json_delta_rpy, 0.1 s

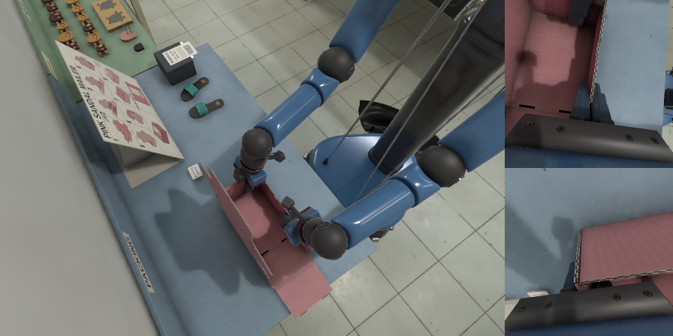R 676 -76 825, 21 0 -98, 0 100 0, 13. L 632 80 854, 0 -56 -83, -100 -1 0, 7. Base. Camera 821 230 1657, -21 -38 -90, -84 54 -3

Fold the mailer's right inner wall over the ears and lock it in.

{"right": {"position": {"x": -19.6, "y": -2.1, "z": -0.1}, "grip": 0.00}, "left": {"position": {"x": -19.9, "y": 0.4, "z": 4.5}, "rotation": {"roll": 0.8, "pitch": 0.0, "yaw": 0.0}, "grip": 0.48}}
